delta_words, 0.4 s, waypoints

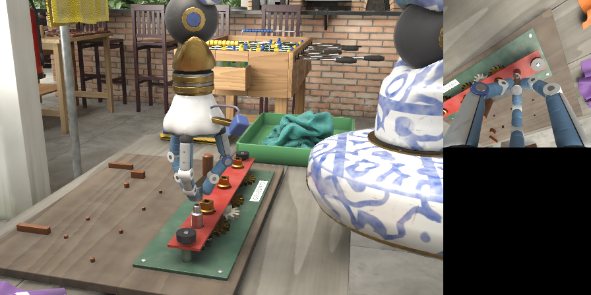R -38 276 674, 1 100 0, -96 1 -26, 16, tips 0 -15 146, 12 7 146, -16 9 146. Base. Camera 397, 0 30 95, 100 0 0

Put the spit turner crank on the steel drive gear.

R right 2 down 12 near 2 tipaway 3 ccw 1 tipright 1 close 15t500518490i479488486m522487486
